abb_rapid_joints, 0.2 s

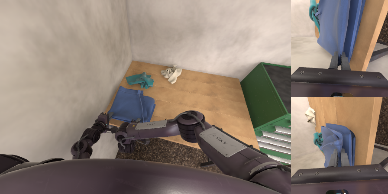R joints 51 -12 -113 69 -75 -89 102, 416 83 832, 84 -12 -53, -52 8 -85, 8. L joints -28 -9 23 107 -31 -19 86, 443 269 833, 84 -12 -53, -52 8 -85, 8. Torso joints 812. Base. Head 6 54. Camera 126 9 1513, 58 6 -81, 10 -100 0
T_ROB_R: MoveAbsJ [51.1,-12.3,-112.5,69.3,-75.0,-89.1,101.6], vmax, fine, tool0;
T_ROB_R: g_MoveTo 7.7;
T_ROB_L: MoveAbsJ [-28.3,-9.0,22.7,106.8,-30.9,-19.5,85.6], vmax, fine, tool0;
T_ROB_L: g_MoveTo 7.7;
Set_torso [812.4];
Set_base [0.0,0.0,0.0];
Set_head [5.7,54.3];

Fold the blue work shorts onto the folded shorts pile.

T_ROB_R: MoveAbsJ [50.5,-11.9,-112.2,69.6,-74.4,-90.0,100.9], vmax, fine, tool0;
T_ROB_R: g_MoveTo 5.2;
T_ROB_L: MoveAbsJ [-28.5,-9.0,22.9,106.6,-31.1,-18.8,85.5], vmax, fine, tool0;
T_ROB_L: g_MoveTo 6.5;
Set_base [0.0,-0.2,0.0];
Set_head [5.6,54.3];
